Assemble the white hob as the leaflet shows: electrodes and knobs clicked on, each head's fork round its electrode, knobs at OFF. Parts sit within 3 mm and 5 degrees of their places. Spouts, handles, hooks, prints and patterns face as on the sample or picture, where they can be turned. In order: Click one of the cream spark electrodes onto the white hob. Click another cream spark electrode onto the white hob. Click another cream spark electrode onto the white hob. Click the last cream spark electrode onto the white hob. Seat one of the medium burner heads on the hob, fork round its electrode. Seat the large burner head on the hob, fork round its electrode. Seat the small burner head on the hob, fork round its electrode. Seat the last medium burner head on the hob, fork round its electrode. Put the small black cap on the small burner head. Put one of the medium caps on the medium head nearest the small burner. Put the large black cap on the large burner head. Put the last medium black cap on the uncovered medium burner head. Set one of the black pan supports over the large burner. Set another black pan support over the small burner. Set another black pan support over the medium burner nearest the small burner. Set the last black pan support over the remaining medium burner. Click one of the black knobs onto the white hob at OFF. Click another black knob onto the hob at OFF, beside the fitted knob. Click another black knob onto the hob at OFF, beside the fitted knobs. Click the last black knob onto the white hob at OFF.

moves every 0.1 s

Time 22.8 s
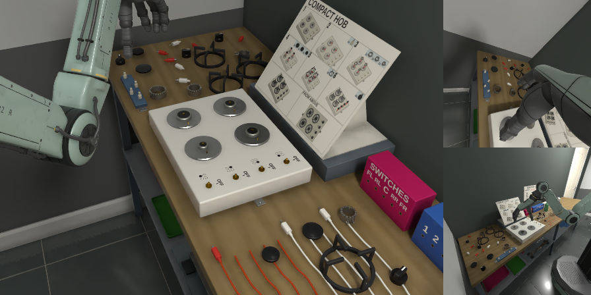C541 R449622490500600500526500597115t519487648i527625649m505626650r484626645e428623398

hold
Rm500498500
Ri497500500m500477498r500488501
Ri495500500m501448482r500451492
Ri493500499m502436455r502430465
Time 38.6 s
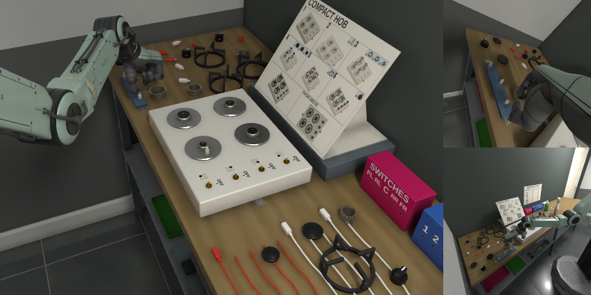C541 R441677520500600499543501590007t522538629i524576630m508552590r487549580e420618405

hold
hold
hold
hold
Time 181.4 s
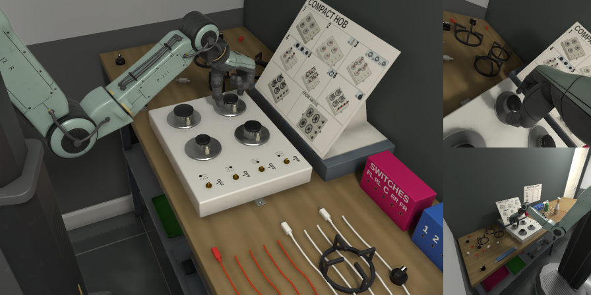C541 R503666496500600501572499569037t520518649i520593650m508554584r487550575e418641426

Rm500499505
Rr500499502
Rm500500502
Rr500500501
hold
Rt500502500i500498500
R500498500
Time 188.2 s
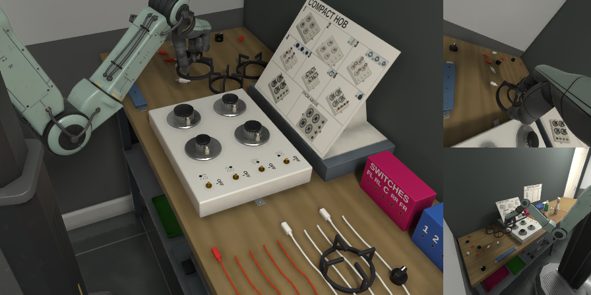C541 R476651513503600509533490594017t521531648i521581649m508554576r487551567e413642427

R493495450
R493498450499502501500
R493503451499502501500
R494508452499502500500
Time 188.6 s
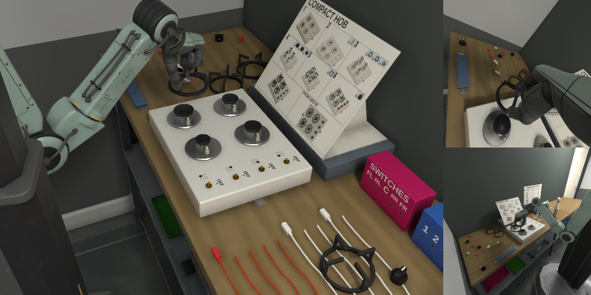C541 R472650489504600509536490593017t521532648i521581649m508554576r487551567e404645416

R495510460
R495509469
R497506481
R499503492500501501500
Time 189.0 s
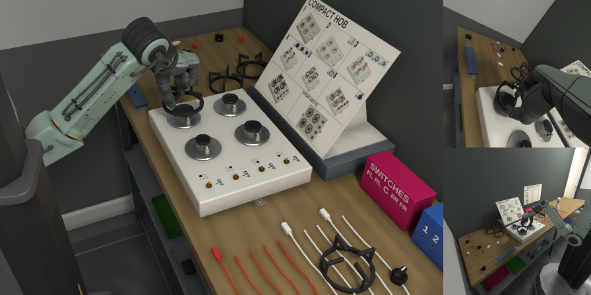C541 R470654475504600509537490592017t521532648i521581649m508554576r487551567e395646410

R501501498t501523494
R501500499499500500500
hold
hold
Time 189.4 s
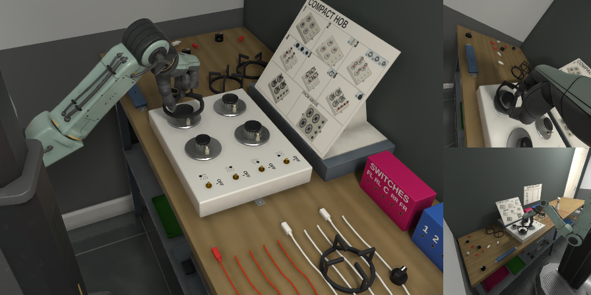C541 R470654474503600508538491592017t520531648i521581649m508554576r487551567e395646410

hold
R499502500501499499500
R499506499
R499512499501499499500
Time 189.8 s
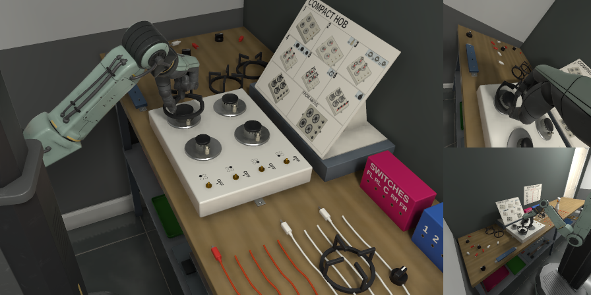C541 R470656474504600508537491593017t520531648i521581649m508554576r487551567e394646409

R500516500501499499500
R500516500
R500513499
R500508499
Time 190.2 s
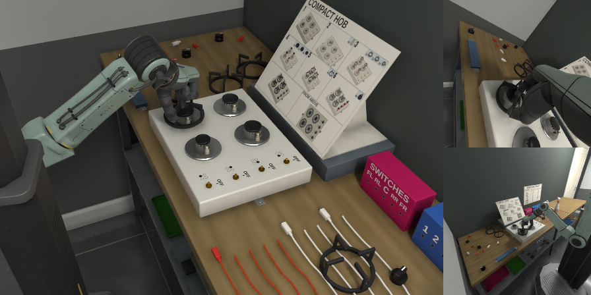C541 R470662474505599509536490593017t520531648i521581649m508554576r487551567e390646407

R500504500
R500502500
R500501500
hold
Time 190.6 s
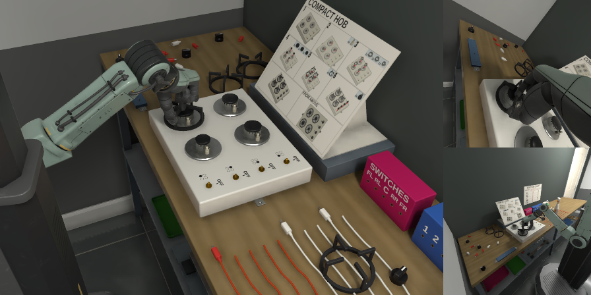C541 R470664474505599509536489593017t520531648i521581649m508554576r487551567e390646407

hold
R499502500t501512497i501488497
Rt500499500i500499500
Ri500501500
hold
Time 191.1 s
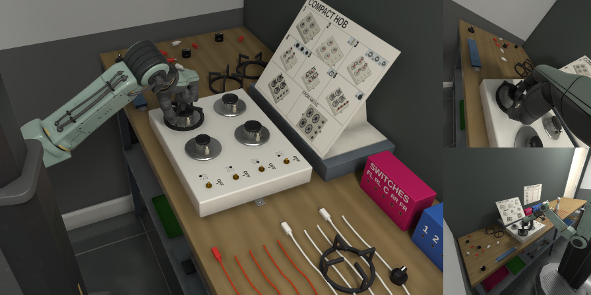C541 R470664474505599510536489593020t520529648i520583650m508554576r487551567e389646407

Rt500500499i500501500
Rt500499500i500501500
Rt500495500i500505500m500500501r500500501
Rt500491500i500510500m500499506r500498506
Ri499511500m500499507r500497508
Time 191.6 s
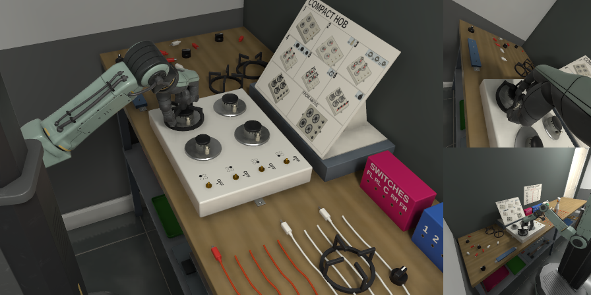C541 R470664474505599510536489593027t520525648i520587649m508554578r487551569e389646407

Rt499496500i499510500m500500507r500497508
Ri499506501m500500507r500499506
Rm500499506r500500504
hold
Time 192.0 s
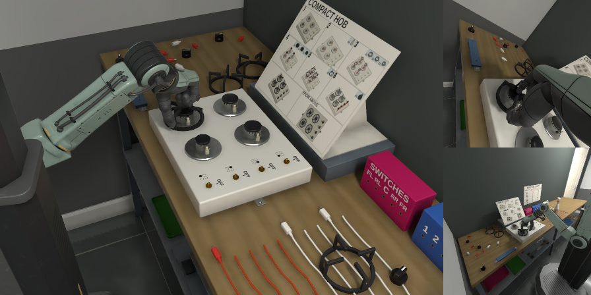C541 R470664474505599510536489593035t519520648i519597650m508553588r487548578e389646407

Ri500499500m500500502r500500502
Rm500500501
Ri500498500
Ri500497500
Ri500497500
Ri500497500
R500500500t500501501i500496500
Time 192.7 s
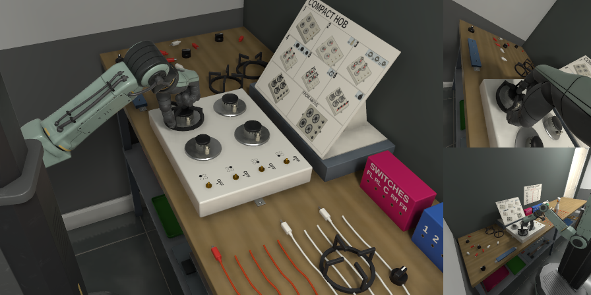C541 R470664474505599510536489593034t519521648i519594650m508552589r487548580e389646407

R500498500t501502500
R501493500t501511499i502489499m500500497r500501497
R501486499t501519497i502482497m500500496r500500496
R504481496500503500500t500498500i500501500m500500501r500500501
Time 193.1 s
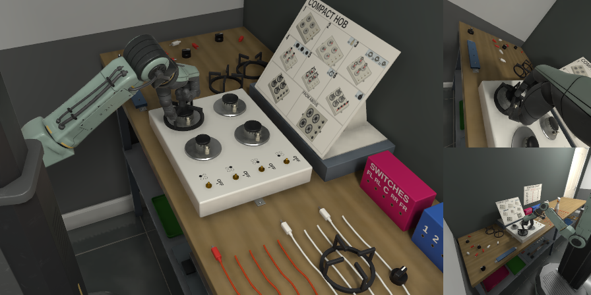C541 R470661473505599509536489593018t520530648i521583649m508552587r487549577e391646407

R508481492500507500500t500491501
R513486487500511500500
R518493482500514500500
R522497478499517500500
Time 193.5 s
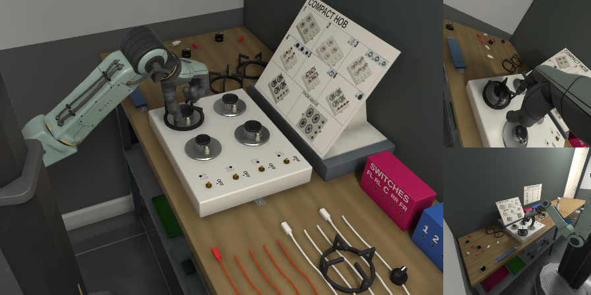C541 R477655466506599509553489584031t520522649i520590650m508552589r487548580e393646408

R522500477499518500500
R522501478500518500500
R522502478500518500500
R522502477499518500500
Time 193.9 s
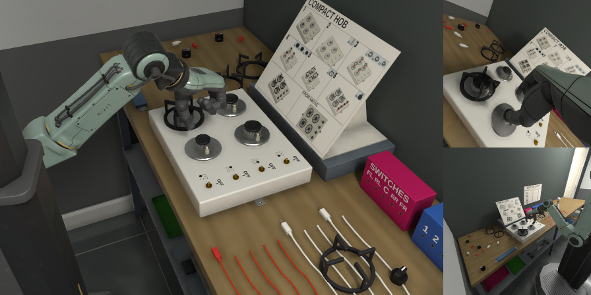C541 R486655456507599507574490566031t520521649i520590650m508552589r487548580e392646408

R523503477499519499500
R523503478499519499500
R522504477499518500500
R522504477499518499500
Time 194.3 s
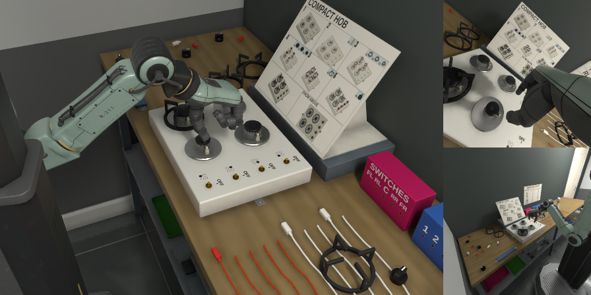C541 R497657445509600504590490543031t520521649i520590650m508552589r487548580e394646408

R522505478499518499500
R522505478500518500500
R523504477500518500500
R523504477499518499500
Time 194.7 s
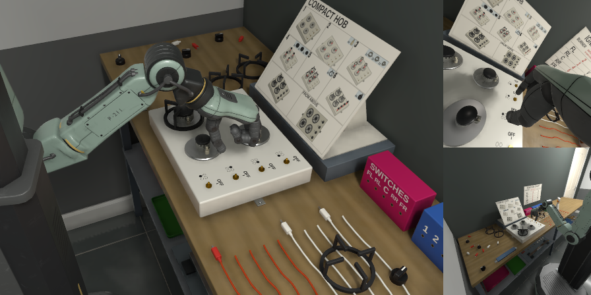C541 R507659435510600501598490516031t520521649i520590650m508552589r487548580e398646409

R522505478499518499500
R522505478499519500500
R523504477499519500500
R523504477499518500500
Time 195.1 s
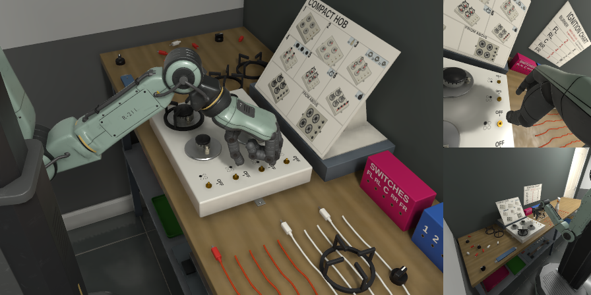C541 R515661426509600499599491491031t520521649i520590650m508552589r487548580e404645410

R522505478500518500500
R522505478500518499500
R523504478499518499500
R523504478499518500500
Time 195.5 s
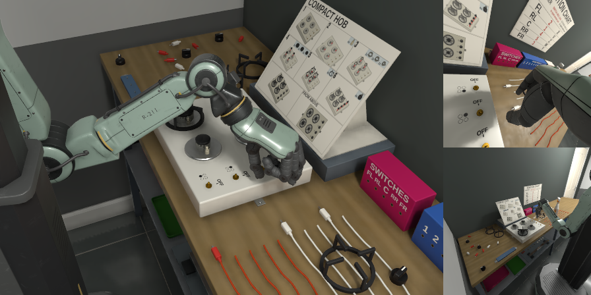C541 R526663414509600496592491461031t520521649i520590650m508552589r487548580e413644411

R523505477499518500500
R522505477499518500500
R522504478500518499500
R523504478500518499500
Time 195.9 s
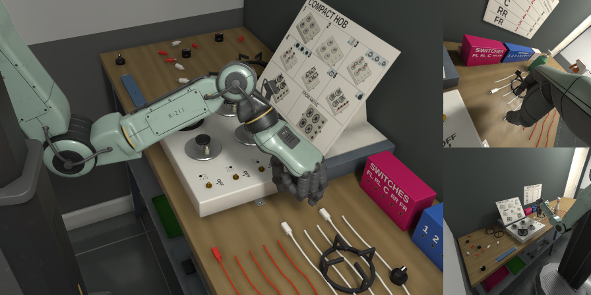C541 R536665404507600494577491437031t520521649i520590650m508552589r487548580e424641412

R523504477499518500500
R522504477499518500500
R522504478500518500500
R523504478500518500500
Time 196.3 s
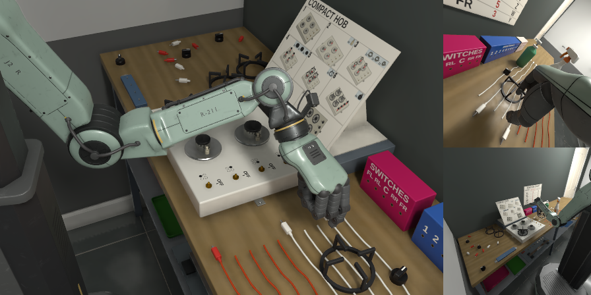C541 R546667393505600493556491418031t520521649i520590650m508552589r487548580e438635412

R522504477499518500500
R520504480499516499500
R517503484500513499500
R511501488500509500500
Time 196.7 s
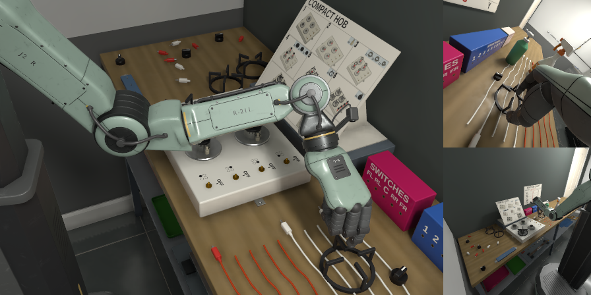C541 R555669385503600491536491407031t520521649i520590650m508552589r487548580e451627412

R506500494500505500500
R502500498500502499500
hold
R500500500
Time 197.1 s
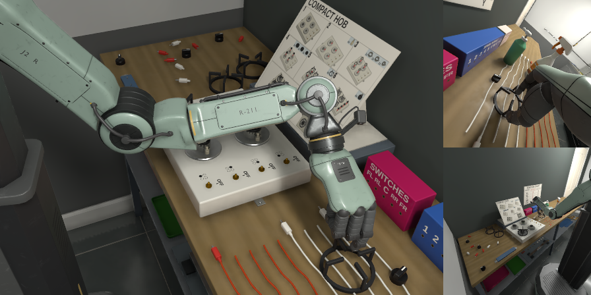C541 R556669384503600491533491406031t520521649i520590650m508552589r487548580e454625411

hold
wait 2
R499503499
R498507498500501500500
R498512498
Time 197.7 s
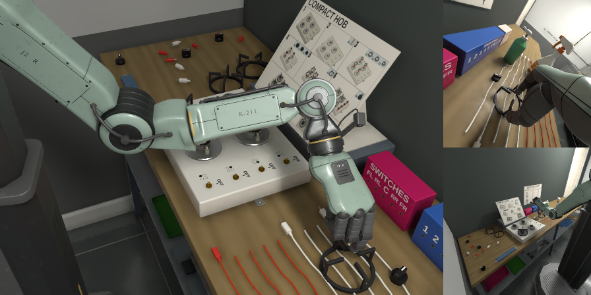C541 R555670383503600491533491406031t520521649i520590650m508552589r487548580e454625411

R499515498
R499512499
R500506500
R500503500
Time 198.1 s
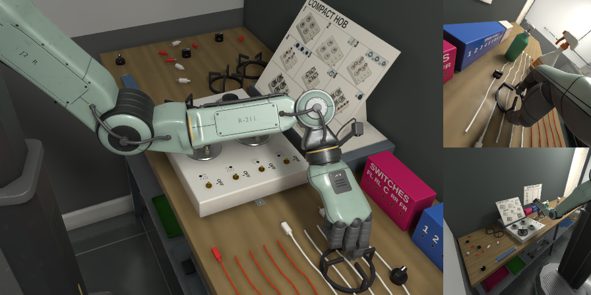C541 R555676383503600491532491406031t520521649i520590650m508552589r487548580e453625411

hold
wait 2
Rt500505500i500497500
R500500500t499508500i500493500
Rt499511500i500490500
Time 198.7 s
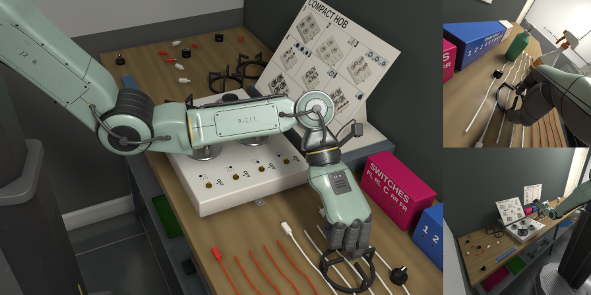C541 R555676383503600491533491406026t520525649i520588650m508552589r487548580e453625411

R500500500t500502500i500496500
Rt501505499i501496499m500500499r500500499
Rt501513497i502487497m500500496r500500496
Rt502523494i503479494
Rt502522494i503479494m500500496r500500496
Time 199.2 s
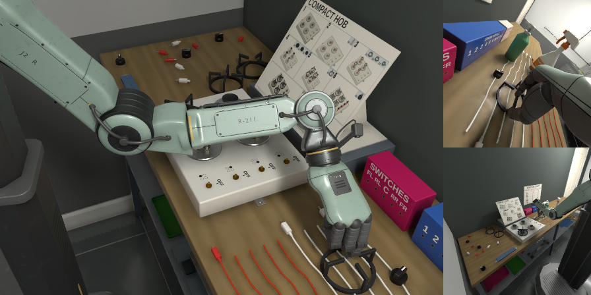C541 R555676383503600491532491406017t520531648i520581650m508553586r487548577e453625411

Rt502525493i503477493m500500496r500500497
Ri504476493m500500496r500500497
Rm500500496r500500497
R500498500m500500496r500501497
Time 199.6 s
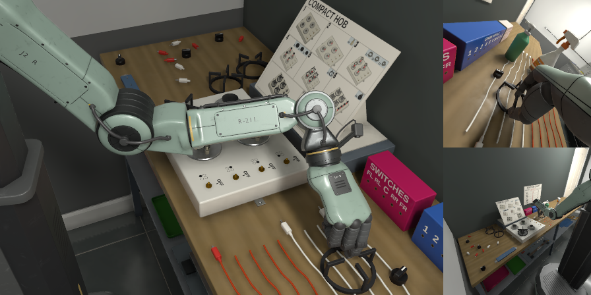C541 R555676383503600491532491406017t519531648i521581650m508553581r487549573e453625411

R500497500
R499492501m500500497r500501497
R497485502500499500500
R491478508500497500500t503524493m500501498r500501497
